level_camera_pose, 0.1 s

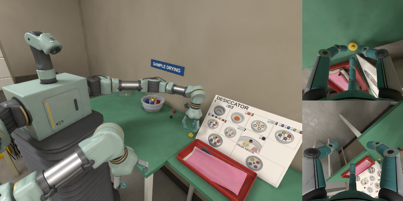R -60 480 379, 18 92 35, 44 -39 81, 80, tips 0 -48 147, 41 24 147, -42 24 147. L 270 557 762, -1 100 0, 64 1 77, 32, tips 0 24 147, 21 -12 146, -21 -13 146. Base. Camera 616, 1 44 90, 100 -3 0
R485620345518592535544461581080t500500500i500500500m500500500 L567639441499600500564501577032t500500500i500500500m500500500 B500500500

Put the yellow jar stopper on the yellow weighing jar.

L569641439500600500564500577032i501500500
